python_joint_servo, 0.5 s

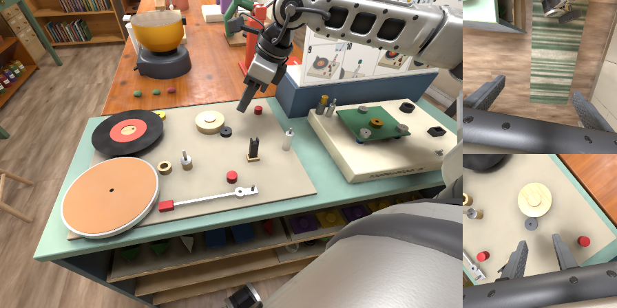R joints 88 73 -83 109 -86 75 -7, 455 -296 108, 26 24 -93, 68 -73 0, 42. L joints 129 85 -99 125 111 -113 103, 290 350 211, 0 0 -100, -87 50 0, 110. Torso joints 322. Base. Head -32 48. Camera 107 -42 393, 57 -36 -74, -53 -85 0
right.servo_j([1.542, 1.270, -1.446, 1.904, -1.506, 1.301, -0.120])
right.gripper.move(0.042)
left.servo_j([2.253, 1.488, -1.719, 2.176, 1.936, -1.967, 1.804])
left.gripper.move(0.110)
torso.move(0.322)
base.move(0.000, 0.000, 0.000)
head.move(-0.558, 0.836)

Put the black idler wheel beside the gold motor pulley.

right.servo_j([1.411, 1.212, -1.512, 2.095, -1.983, 1.096, 0.677])
head.move(-0.555, 0.836)
